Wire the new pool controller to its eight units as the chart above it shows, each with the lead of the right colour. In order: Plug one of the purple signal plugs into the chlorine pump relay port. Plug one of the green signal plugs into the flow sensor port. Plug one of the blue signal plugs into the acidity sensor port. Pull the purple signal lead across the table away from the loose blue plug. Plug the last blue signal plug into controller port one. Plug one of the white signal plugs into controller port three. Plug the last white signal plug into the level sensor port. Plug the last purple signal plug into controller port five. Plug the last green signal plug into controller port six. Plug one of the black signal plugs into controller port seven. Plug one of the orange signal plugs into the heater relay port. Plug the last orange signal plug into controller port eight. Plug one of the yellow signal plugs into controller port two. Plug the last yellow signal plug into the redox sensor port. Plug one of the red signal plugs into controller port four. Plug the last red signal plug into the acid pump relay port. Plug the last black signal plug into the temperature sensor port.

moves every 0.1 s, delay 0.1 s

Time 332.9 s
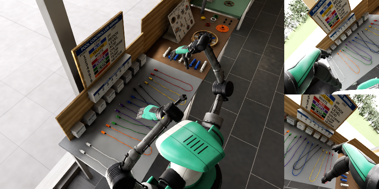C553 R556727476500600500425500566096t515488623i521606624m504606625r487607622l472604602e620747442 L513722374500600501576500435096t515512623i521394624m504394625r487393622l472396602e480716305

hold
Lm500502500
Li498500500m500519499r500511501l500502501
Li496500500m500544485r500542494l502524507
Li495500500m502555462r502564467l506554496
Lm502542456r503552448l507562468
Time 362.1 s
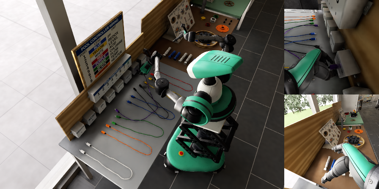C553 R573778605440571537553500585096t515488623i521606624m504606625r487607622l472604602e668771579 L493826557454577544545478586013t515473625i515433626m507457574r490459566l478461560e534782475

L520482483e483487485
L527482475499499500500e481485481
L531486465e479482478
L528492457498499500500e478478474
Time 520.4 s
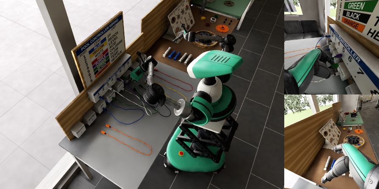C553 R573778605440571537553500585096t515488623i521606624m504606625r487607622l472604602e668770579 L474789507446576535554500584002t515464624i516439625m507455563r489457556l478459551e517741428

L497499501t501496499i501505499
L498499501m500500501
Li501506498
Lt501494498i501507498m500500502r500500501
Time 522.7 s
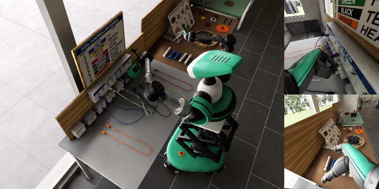C553 R573777605440571537553500585096t515488623i521606624m504606625r487607622l472604602e668770579 L471790510453583529552499586002t516464624i516439625m507455564r489457557l478458551e518743434

L496499503
L496500502
L496500502
L497500503500499500500
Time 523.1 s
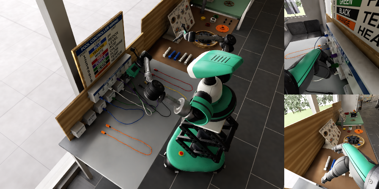C553 R573778605440571537553500585096t515488623i521606624m504606625r487607622l472604602e668770579 L469790511453583529551499586002t516464624i516439625m507455564r489457557l478458551e518743436

L497500503
L497500503
Lt501493498i501509498
Lt501494498i501507498m500500499r500500499
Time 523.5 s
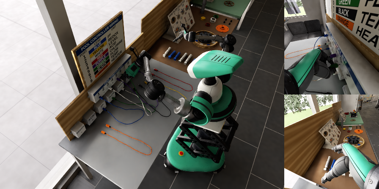C553 R574777605440571537553500585096t515488623i521606624m504606625r487607622l472604602e668770579 L468789512453583528550499587002t515464624i516439625m507455564r489457557l478458551e518744438

Lt502493498i501509497
Lt502491498i501510497
Lt503486496i503514495
L497500502500499500500t504476490i504524490m500500501l501500501
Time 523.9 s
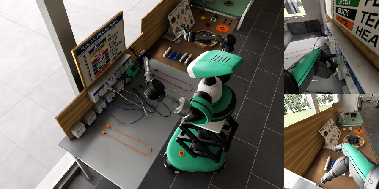C553 R573777605440571537553500585096t515488623i521606624m504606625r487607622l472604602e668770579 L468790512453583528550499587002t515464624i516439625m507455563r490457557l478459551e518744438

L495501503t506465481i507535481
L494501505499498500500i505536480m499500500
L495501507499498500500i503536479l500500499
L496501507500498501500t510467482m500500499
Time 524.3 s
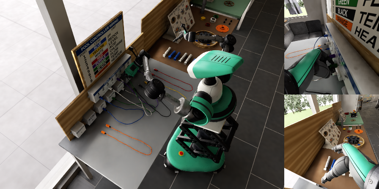C553 R573777605440571537553500585096t515488623i521606624m504606625r487607622l472604602e668770579 L466790513452584526548500588000t512461623i517440625m506455564r490457557l479459552e519745440

L496502507500498501500i507536480
L496503506
hold
L495503504
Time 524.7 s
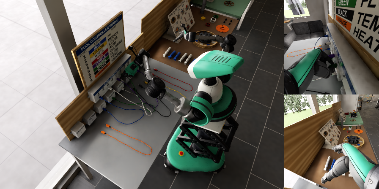C553 R574777605440570537553500585096t515488623i521606624m504606625r487607622l472604602e668770579 L466790514451584524545501589000t512461623i515439625m507455563r490457556l478459551e519745443

L495502503
hold
hold
hold
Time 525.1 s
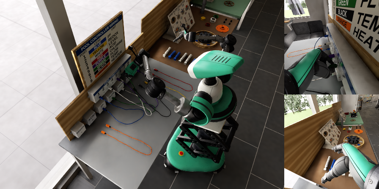C553 R574777605440571537553500585096t515488623i521606624m504606625r487607622l472604602e668770579 L466789514451584524545501589000t512461623i516439625m507455563r490457556l478459551e519745443

L495502501501504499500t512467482i508535481m500500499r500499499
L496501498502507499500
L497501497
L499501498
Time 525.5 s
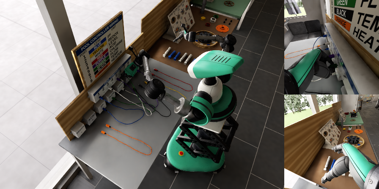C553 R574777605440571537553500585096t515488623i521606624m504606625r487607622l472604602e668770579 L466789513453584528550499586000t513462623i516440625m507455562r490457556l478459551e518745440

L499501500500501500500
hold
hold
Lt511469484i507532484
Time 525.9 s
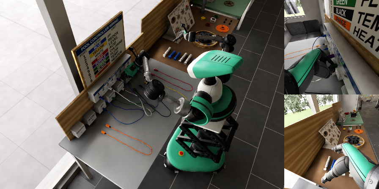C553 R574777605440571537553500585096t515488623i521606624m504606625r487607622l472604602e668770579 L466790513453583529551499586000t514462623i516440625m507455562r490457556l478459551e518744438

Lt510476489i505525489
Lt510483493i503518493
Lt509487495i502514495
Lt507490497i501511497
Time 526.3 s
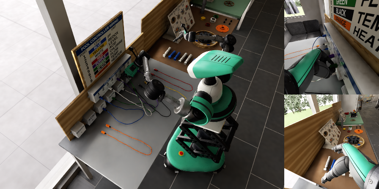C553 R574777605440571537553500585096t515488623i521606624m504606625r487607622l472604602e668770579 L466790513453584529552499586000t515463623i516440625m507455562r490457556l478459551e518744438

Lt504492498i501509497
Lt500493499i501508498
Lt499493498m500500501
L499500500500499500500t501482493i503518493m500500502r500501502l501500502
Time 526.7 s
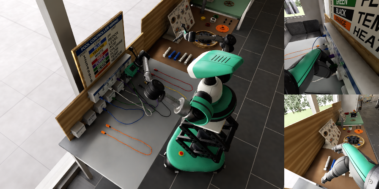C553 R574777605440571537553500585096t515488623i521606624m504606625r487607622l472604602e668770579 L466790513453584529551499586002t518464624i515439625m507455562r490457556l478459551e518744438

L500500501500498500500t503470486i506530486
L500500501499498500500t504465481i508536480r500501501l500500501
L499500501r500500499l500500499
L497500502500499500500t504465481m500500499
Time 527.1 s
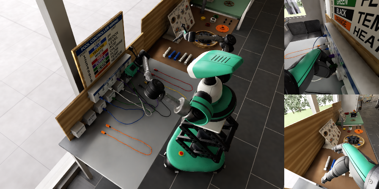C553 R573778605440571537553500585096t515488623i521606624m504606625r487607622l472604602e668770579 L466790513453584527550500587000t518462624i516440625m507455564r490458558l478459552e518745439

L496500504500498501500i508536480
L495501505500497501500t504466482r500499499
L495502507500497500500
L494502507500498500500
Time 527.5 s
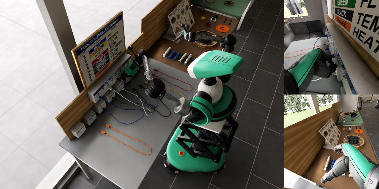C553 R574777605440570537553500585096t515488623i521606624m504606625r487607622l472604602e668770579 L466789514451584525547500589000t516461623i515439625m507455563r490457556l478459551e519745442

L493501506500499501500
L493502505
L494503504500500500500
hold
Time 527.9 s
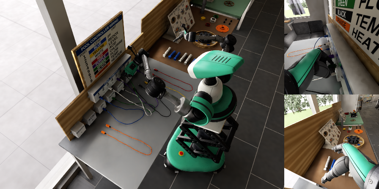C553 R574777605440570537553500585096t515488623i521606624m504606625r487607622l472604602e668770579 L465789514451584524544501590000t512461623i515439625m507455563r490457556l478459551e520746444

L496504506
Lt510468483
L495503505
hold
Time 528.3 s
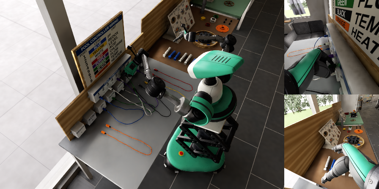C553 R574777605440571537553500585096t515488623i521606624m504606625r487607622l472604602e668770579 L465790515451584523544501590000t514461623i515439625m507455563r490457556l478459551e520746445

hold
L497502500501505500500
L496501497502508499500
L497501496502506499500
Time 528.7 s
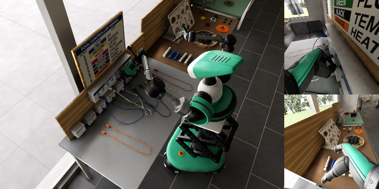C553 R574777605440571537553500585096t515488623i521606624m504606625r487607622l472604602e668770579 L464789514452584526548500588000t514461623i515439625m507455563r490457556l478459551e519746443

L499501497
L499501499500501500500
hold
hold
Lt506473487i506529486
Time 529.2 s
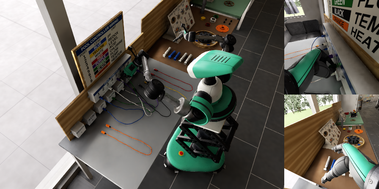C553 R574777605440571537553500585096t515488623i521606624m504606625r487607622l472604602e668770579 L465789514453584529552499586000t516462624i516440625m507455563r490457556l478459551e518745439

Lt502490497i502510497
Lt500501500i500499500
Lt500501500i500499500
Lt500501500i499498500
L499501499t500501500i499498500
Lt500506500i499494500m500500502r500501501l500501501
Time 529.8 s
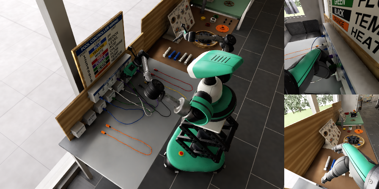C553 R573778605440571537553500585096t515488623i521606624m504606625r487607622l472604602e668770579 L464790514453584529551499586004t515465624i515438625m507455563r490457556l478459551e518745439

Lt500508500i500495500m500501505r500500503l501502503
Lt500508500i500498500m500501504r500501504l501502505
Lt500503500m499501507r500503505
Lr500502505
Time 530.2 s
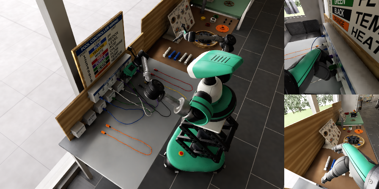C553 R573777605440571537553500585096t515488623i521606624m504606625r487607622l472604602e668770579 L464790513453584529551499586013t515473624i515433625m507456567r490457559l479461554e518745439

Lm499500505r500501504l500500502
Lm500500502r500499503
Lm500500502r500500502l500500502
Lr500500502
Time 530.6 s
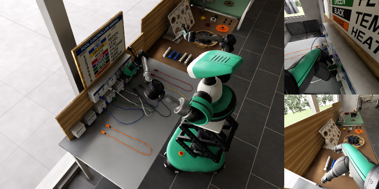C553 R573778605440571537553500585096t515488623i521606624m504606625r487607622l472604602e668770579 L464790514453584529551499586013t515473624i515433626m506457572r490460564l479461557e518745439

Ll500500502
Lm500499501
L501498499
L503495498
L506490496l501500500
L512484493
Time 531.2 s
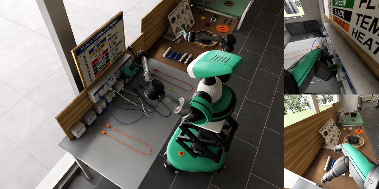C553 R573778605440571537553500585096t515488623i521606624m504606625r487607622l472604602e668770579 L465789513453584529551499586013t515473624i515434626m506456574r490459566l478461559e518745439

L518480488
L526482484e505483483
L529487481e507481481
L524492484e508482485
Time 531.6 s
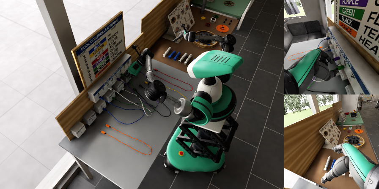C553 R573778605440571537553500585096t515488623i521606624m504606625r487607622l472604602e668770579 L474781508453583529552499586013t515473624i515434626m506456574r490459566l479461559e519739433

L516496489e506489491
L508498495
L502501498
hold
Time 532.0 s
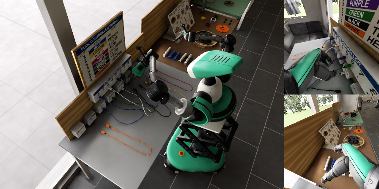C553 R573778605440571537553500585096t515488623i521606624m504606625r487607622l472604602e668771579 L480780504453583529552499586013t515473624i515434626m506456574r490459566l479461559e522735428

hold
hold
hold
L506503501500503501500t500495500i500505500
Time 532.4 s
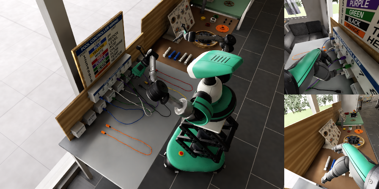C553 R573777605440571537553500585096t515488623i521606624m504606625r487607622l472604602e668771579 L479780504453583529551499586013t515473624i515434626m506456574r490459566l479461559e522734428

L513507501501506502500
L521511502502511503500i500506500
L527515504503514504500t500496500i501506500
L530520504503516504500t500496500i501506500
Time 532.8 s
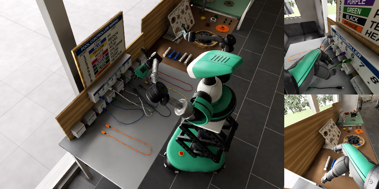C553 R573778605440571537553500585096t515488623i521606624m504606625r487607622l472604602e668771579 L486783505454581536561500579006t515468624i515439626m506456574r490459566l479461559e521734425

L529524505504517504500i501506500
L522534507503515504500t500496500i501506500
L514544507502512503500t500496500i501506499
L504549507501507501500t500496500e492514512
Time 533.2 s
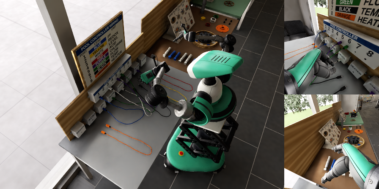C553 R573777605440571537553500585096t515488623i521606624m504606625r487607622l472604602e668771579 L497795509458576549577501563000t515464624i517446626m506456574r490459566l479461559e520736422

L495549507t500496500
L491546506t500495500
L492543505t500496500
L494535503t501490497i501510497m500500499r500500499l500500499
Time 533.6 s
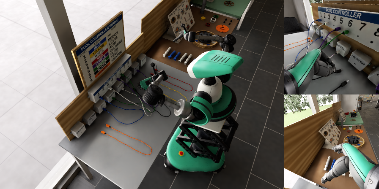C553 R573778605440571537553500585096t515488623i521606624m504606625r487607622l472604602e668770579 L495816512460576551580501560000t515460625i517448625m506456574r490459566l479461559e516744428

L497528501t500496498i500506499m500500497r500500497l500500497
L499519500t500496498
L500512500t500495498m500500497r500500497
L500506499t500494499i500502499m500500497l500499499
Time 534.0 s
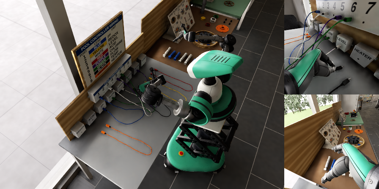C553 R573778605440571537553500585096t515488623i521606624m504606625r487607622l472604602e668771579 L494827513460576551580501560000t515461625i517450625m506456572r490459563l479461557e514750433

Lt500495499i500501500m500500499
Lt500496499i501500500m500500501r500500501l500500501
Lt500497499i500498500m500500503r500500502l500500502
Lt500495499i501500500
Li499500500r500500502l501500502
Lt501496499i500499500m500500501
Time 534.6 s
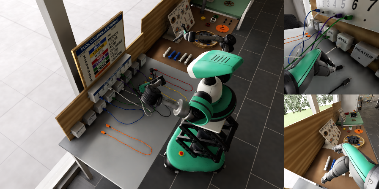C553 R573778605440571537553500585096t515488623i521606624m504606625r487607622l472604602e668770579 L494828512460576552580501560000t515461625i517450625m506456572r490459564l478460558e514751433

Lt501495498i500501499
Lt501494498i501504499m500500499r500500499l500500499
Lt500497499i500499500m500500499
Li500499500m500501500l500501500
Lt500495498i500502499l500501500
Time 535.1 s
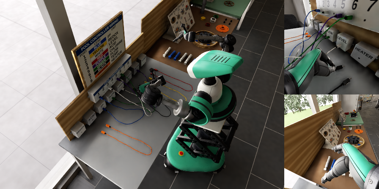C553 R573778605440571537553500585096t515488623i521606624m504606625r487607622l472604602e668771579 L494828512460576551580501560000t515461625i517449625m506456572r490460564l479461558e514751433

L498501501t500496499i500500499l500500501
L495504504t500503499i499492501m500500501r500500501
L493506506501501500500t500510499i498482502r500500502
L493507506t500512499i498481501m500499501l500500501
L493506505i498485500
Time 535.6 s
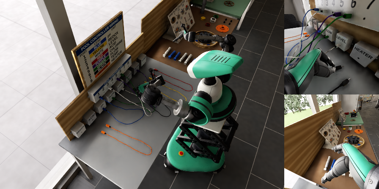C553 R573778605440571537553500585096t515488623i521606624m504606625r487607622l472604602e668771579 L492829514461576552580501560000t514464624i517445627m506457573r490460565l479461559e513752434

L492506506i499495498
L492507506500500499500i499499499
L493509505
L495510504
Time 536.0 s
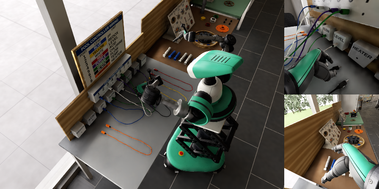C553 R573778605440571537553500585096t515488623i521606624m504606625r487607622l472604602e668770579 L489832516461576552580500560015t514474624i515432625m506456574r490460566l478461560e513755436

L497511502501501500500t500499500
L499512501
L499511500
L500507501
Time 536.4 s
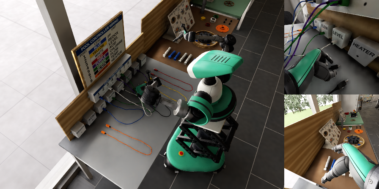C553 R573778605440571537553500585096t515488623i521606624m504606625r487607622l472604602e668771579 L487837518462576553581499559014t514473624i515432625m506456574r490460566l478461560e513758437

hold
L501501500i500501500
Lt501495499i501507498m500500499r500500499l501500499
Lt501489498i502513497m500500497r500500497l501500497
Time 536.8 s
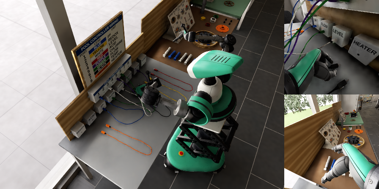C553 R573777605440571537553500585096t515488623i521606624m504606625r487607622l472604602e668770579 L487839518462575553581499559014t515473624i515432626m506456574r490460566l478461560e512759438

L500500500t501486497i502514496
L500498500i502511497m500500497r500500497l501500497e502495502
Lt500495499i501505499m500500497r500500497l501500497e502496503
L500498500t500499500i500501500m500500497
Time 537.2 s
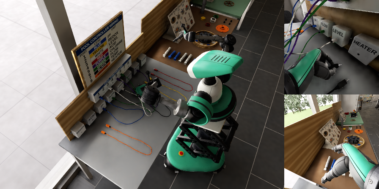C553 R573777605440571537553500585096t515488623i521606624m504606625r487607622l472604602e668770579 L487839518462575553581499559002t516466623i516441624m506456570r490460563l479461556e513758438

Lm500500497r500500497l500500498
Lt501497500i500503500m500500497r500500497l500499498
Lm500500497
Li500504499m500500497r499499498l500499499
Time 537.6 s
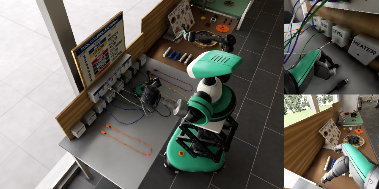C553 R573777605440571537553500585096t515488623i521606624m504606625r487607622l472604602e668771579 L487839518462576553581499559004t516467623i516440624m506456567r491460560l479461554e513758438

Lt500495499i500505499l500499499
Lr499499499
Lr500498499
Lt500494498i501506498
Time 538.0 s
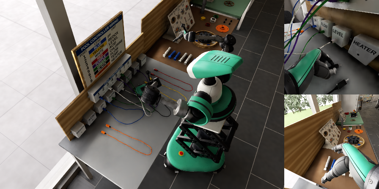C553 R573778605440571537553500585096t515488623i521606624m504606625r487607622l472604602e668771579 L487839518462576553581499559003t516466624i516441625m507456564r490459558l479459552e513758438

hold
hold
hold
L501491499
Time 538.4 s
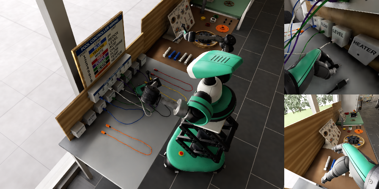C553 R573778605440571537553500585096t515488623i521606624m504606625r487607622l472604602e668771579 L487839518462576553581499559003t515466624i516441625m507456564r490457557l479459552e513758438

L502481498
L504468497
L507459496
L510454493t501493498i501506498
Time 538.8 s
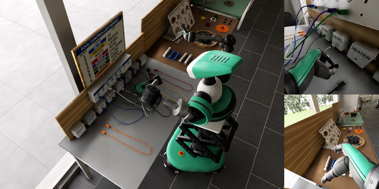C553 R573778605440571537553500585096t515488623i521606624m504606625r487607622l472604602e668771579 L488829517462575553581499559003t515466624i516441625m507456564r490457557l479459552e513754435

L513454491t501492498i501508498m500499499
L514454490t501490497i501509497r500500499l500499499
L515455490t502489497i502511497
L514458491t502487496i502513495e509480484
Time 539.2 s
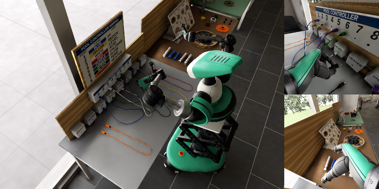C553 R573778605440571537553500585096t515488623i521606624m504606625r487607622l472604602e668771579 L494809513462575553581499559003t515466624i516441625m507455563r490458557l478458552e516744427

L512462492t502486496i503514495e509482486
L510469493i502514495r499499499e508486489
L508476494t501488496i502512496m500500499
L505483496t501490497i501510497
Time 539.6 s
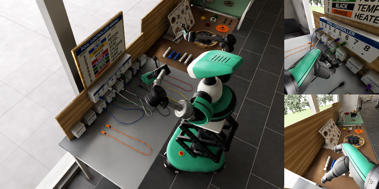C553 R573778605440571537553500585096t515488623i521606624m504606625r487607622l472604602e668770579 L499794510462575553581499559001t516465624i516442625m507455563r490457556l478458551e519737421

L503489498t501495498i501506498
L502495499t501496499i501505498m500500501
Lr500500501
Ll500501501
